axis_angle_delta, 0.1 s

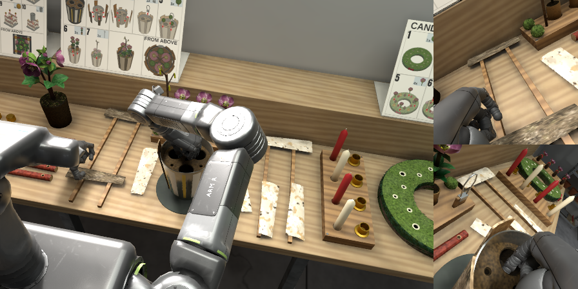R 513 -119 994, 0 0 -100, 18 -98 0, 12, tips 17 28 124, 16 64 126, 6 45 63, -10 43 56, -22 42 51. L 466 187 907, 1 -21 -98, -100 -2 0, 30, tips 16 -16 107, 16 -79 108, 6 -43 74, -10 -40 66, -21 -39 59. Base. Camera -176 -280 1796, 68 8 -73, 17 -98 6

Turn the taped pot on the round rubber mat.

right position: 0.0 -0.3 0.0; rotation: -0.01 0.01 -1.00 10.0; gripper: 0.0; thumb: 0.8 2.8 -1.1; index: 0.4 -2.6 -1.1; middle: 0.0 0.0 0.0; ring: 0.0 0.0 0.0; little: 0.1 -0.1 0.1
left position: 0.0 0.0 0.0; rotation: 0.95 -0.22 -0.20 0.1; gripper: 3.0; thumb: 0.0 0.0 0.0; index: 0.0 0.0 0.0; middle: 0.0 0.0 0.0; ring: 0.0 0.0 0.0; little: -0.1 0.0 0.0
base: 0.0 0.0 0.0
